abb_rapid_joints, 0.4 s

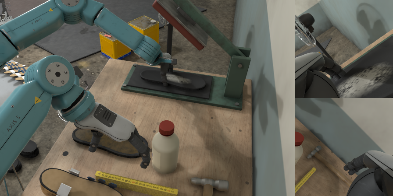R joints 115 3 -77 79 65 -97 72, 566 40 232, 0 0 -100, 100 0 0, 96, tips 15 -12 123, 21 106 124, 4 106 125. L joints -48 124 32 79 71 -67 122, 568 579 38, 19 3 -98, 0 -100 -3, 69, tips 16 -6 125, 21 -91 126, 4 -90 125. Torso joints 228. Camera 725 -310 726, -19 72 -66, 97 26 0
T_ROB_R: MoveAbsJ [115.1,3.5,-76.5,79.3,64.7,-96.5,71.5], vmax, fine, tool0;
T_ROB_R: g_MoveTo 96.0;
T_ROB_R: Set_thumb [15.0,-12.0,123.1];
T_ROB_R: Set_index [21.2,105.6,124.3];
T_ROB_R: Set_middle [4.0,106.3,125.3];
T_ROB_L: MoveAbsJ [-47.9,124.3,31.6,79.3,70.5,-66.8,121.7], vmax, fine, tool0;
T_ROB_L: g_MoveTo 69.0;
T_ROB_L: Set_thumb [15.6,-6.2,124.8];
T_ROB_L: Set_index [20.9,-90.9,125.7];
T_ROB_L: Set_middle [4.1,-89.6,125.3];
Set_torso [227.9];

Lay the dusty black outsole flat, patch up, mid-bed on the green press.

T_ROB_R: MoveAbsJ [115.0,3.5,-76.5,79.3,64.8,-96.5,71.5], vmax, fine, tool0;
T_ROB_L: MoveAbsJ [-47.8,124.3,31.6,79.4,70.5,-66.9,121.7], vmax, fine, tool0;
T_ROB_L: g_MoveTo 76.1;
T_ROB_L: Set_thumb [15.5,-1.9,124.0];
T_ROB_L: Set_index [20.9,-96.3,125.7];
T_ROB_L: Set_middle [4.1,-94.8,125.3];
